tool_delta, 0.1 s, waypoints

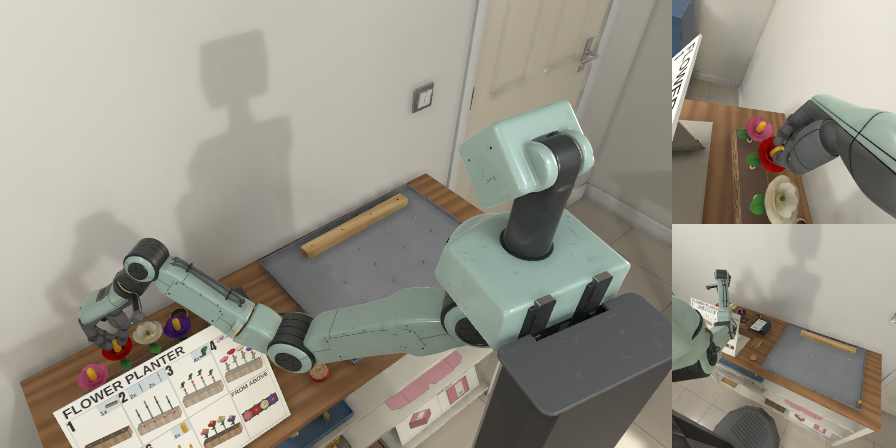R -504 1000 719, 0 100 0, -100 0 -4, 6, tips 20 43 149, 30 68 150, 8 67 150, -13 51 68. Base. Camera 1215, -1 67 74, 100 1 0

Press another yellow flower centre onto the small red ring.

R501500506500500499494t500504499i500498499m500498499r500498505 B500500500
